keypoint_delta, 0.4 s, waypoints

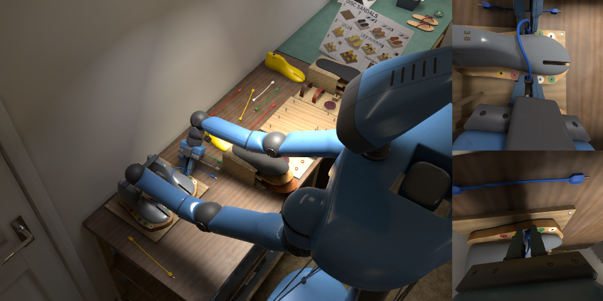R -155 1411 1149, -26 86 -44, 87 0 -50, 16. L -228 1410 1051, 37 87 34, 69 -1 -72, 16. Base. Camera 2285, 0 75 67, 100 0 0

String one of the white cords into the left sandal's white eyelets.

R529424474509522585511533592 L494441463475508512476498512 B500500500
